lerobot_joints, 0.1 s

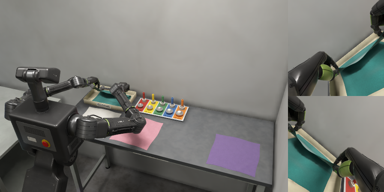R joints 59 29 -59 91 22 -62 48, 648 -103 74, 35 6 -94, 93 15 35, 0, tips 15 44 123, 16 58 124, 7 44 66, -10 42 58, -22 41 52. L joints 64 30 -66 91 22 -61 56, 651 100 75, 36 -5 -93, -93 11 -36, 0, tips 15 -45 123, 16 -58 124, 7 -45 65, -10 -42 58, -22 -41 53. Torso joints 389. Base. Camera -782 -875 1172, 75 32 -57, 37 -93 -5
{"right_j1.pos": 59.2, "right_j2.pos": 28.8, "right_j3.pos": -58.8, "right_j4.pos": 91.2, "right_j5.pos": 22.4, "right_j6.pos": -61.7, "right_j7.pos": 48.2, "right_grip.pos": 0, "right_thumb_x.pos": 14.9, "right_thumb_y.pos": 43.9, "right_thumb_z.pos": 122.5, "right_index_x.pos": 16.0, "right_index_y.pos": 57.7, "right_index_z.pos": 124.3, "right_middle_x.pos": 6.8, "right_middle_y.pos": 44.1, "right_middle_z.pos": 65.6, "right_ring_x.pos": -9.7, "right_ring_y.pos": 41.7, "right_ring_z.pos": 57.8, "right_little_x.pos": -21.7, "right_little_y.pos": 40.6, "right_little_z.pos": 52.3, "left_j1.pos": 64.0, "left_j2.pos": 30.0, "left_j3.pos": -66.4, "left_j4.pos": 90.8, "left_j5.pos": 22.2, "left_j6.pos": -60.9, "left_j7.pos": 56.3, "left_grip.pos": 0, "left_thumb_x.pos": 15.0, "left_thumb_y.pos": -44.7, "left_thumb_z.pos": 122.9, "left_index_x.pos": 16.0, "left_index_y.pos": -58.1, "left_index_z.pos": 123.9, "left_middle_x.pos": 6.6, "left_middle_y.pos": -44.5, "left_middle_z.pos": 65.3, "left_ring_x.pos": -9.8, "left_ring_y.pos": -42.4, "left_ring_z.pos": 57.8, "left_little_x.pos": -21.7, "left_little_y.pos": -41.3, "left_little_z.pos": 52.7, "t1.pos": 389.4, "forward.pos": 0.0, "left.pos": 0.0, "turn_left.pos": 0.0}

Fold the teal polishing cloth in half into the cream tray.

{"right_j1.pos": 57.6, "right_j2.pos": 29.7, "right_j3.pos": -59.1, "right_j4.pos": 93.9, "right_j5.pos": 21.9, "right_j6.pos": -63.2, "right_j7.pos": 49.2, "right_grip.pos": 0, "right_thumb_x.pos": 15.2, "right_thumb_y.pos": 45.5, "right_thumb_z.pos": 122.0, "right_index_x.pos": 16.1, "right_index_y.pos": 56.2, "right_index_z.pos": 123.8, "right_middle_x.pos": 6.7, "right_middle_y.pos": 44.1, "right_middle_z.pos": 65.4, "right_ring_x.pos": -9.8, "right_ring_y.pos": 41.9, "right_ring_z.pos": 58.1, "right_little_x.pos": -21.4, "right_little_y.pos": 40.6, "right_little_z.pos": 52.2, "left_j1.pos": 62.8, "left_j2.pos": 30.7, "left_j3.pos": -66.6, "left_j4.pos": 93.2, "left_j5.pos": 22.1, "left_j6.pos": -62.7, "left_j7.pos": 56.9, "left_grip.pos": 0, "left_thumb_x.pos": 15.3, "left_thumb_y.pos": -47.2, "left_thumb_z.pos": 122.0, "left_index_x.pos": 16.0, "left_index_y.pos": -55.9, "left_index_z.pos": 123.2, "left_middle_x.pos": 6.5, "left_middle_y.pos": -44.6, "left_middle_z.pos": 65.7, "left_ring_x.pos": -9.9, "left_ring_y.pos": -42.4, "left_ring_z.pos": 58.4, "left_little_x.pos": -21.4, "left_little_y.pos": -41.3, "left_little_z.pos": 52.7, "t1.pos": 389.4, "forward.pos": -0.1, "left.pos": 0.0, "turn_left.pos": 0.0}
